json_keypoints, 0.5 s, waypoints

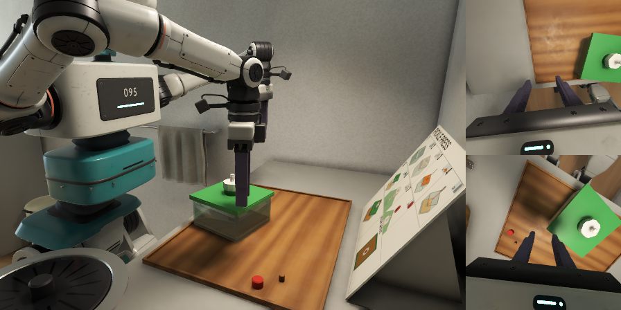R 467 -46 134, 0 1 -100, -24 97 1, 44. L 399 292 194, 0 0 -100, -4 -100 0, 64. Base. Camera 672 -618 390, -36 90 -26, 93 37 0
{"right": {"points": [467.7, -46.9, 254.5, 475.1, -77.2, 134.2, 459.5, -14.6, 134.7]}, "left": {"points": [399.3, 292.4, 314.3, 397.4, 250.4, 194.3, 401.0, 334.3, 194.3]}, "base": [0.0, 0.0, 0.000]}

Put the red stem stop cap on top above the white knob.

{"right": {"points": [512.3, -117.2, 217.9, 542.3, -128.3, 97.8, 481.9, -105.7, 98.0]}, "left": {"points": [399.4, 292.2, 314.0, 397.5, 250.3, 194.0, 401.1, 334.2, 194.0]}}
